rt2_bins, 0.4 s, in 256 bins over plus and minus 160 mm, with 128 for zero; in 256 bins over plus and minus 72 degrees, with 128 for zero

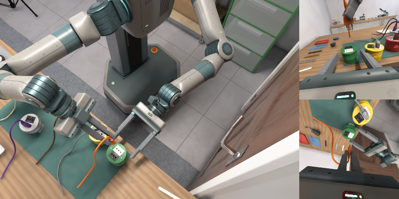R 441 -532 969, 60 23 -76, -35 94 0, 13. L 457 -500 838, 4 -97 -24, -100 -4 0, 90. Camera 689 -588 1719, -31 30 -90, 69 72 0

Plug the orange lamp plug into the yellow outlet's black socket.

0 114 122 129 128 127 158 254 76 144 141 128 128 116 75
